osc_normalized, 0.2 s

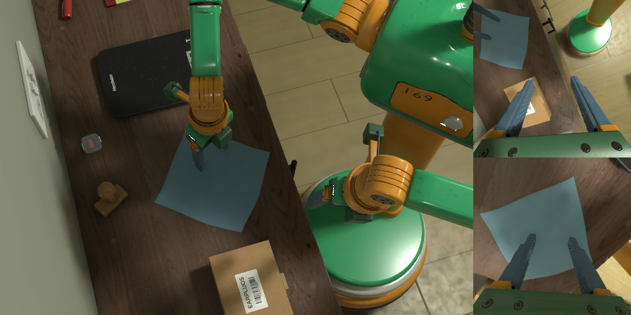R 269 -328 48, 1 2 -100, -96 27 0, 53. L 313 -74 200, -13 -23 -96, -45 88 -15, 60. Camera 720 -45 1192, -37 -19 -91, -47 88 1

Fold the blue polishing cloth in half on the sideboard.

[-0.037, -0.049, -0.006, 0.003, -0.001, 0.048, -0.25, -0.083, -0.117, -0.104, -0.074, 0.077, 0.188, -0.40]
